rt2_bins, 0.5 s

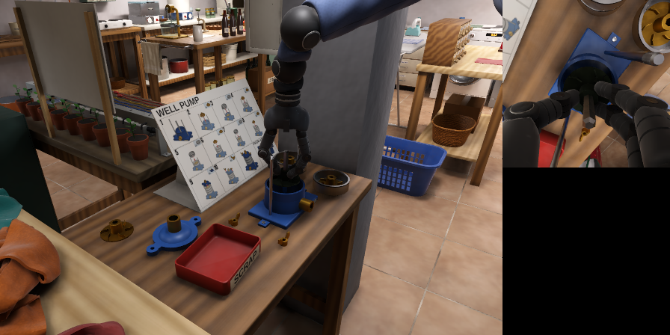R 383 -782 121, 0 0 -100, -94 35 0, 16, tips 0 -19 176, 15 21 178, -15 17 177. Base. Camera 682 -1 554, -23 -86 -46, -97 26 -1

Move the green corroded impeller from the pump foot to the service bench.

0 131 129 200 128 128 128 255 128 131 127 128 126 127 128 126 128 128 128 128
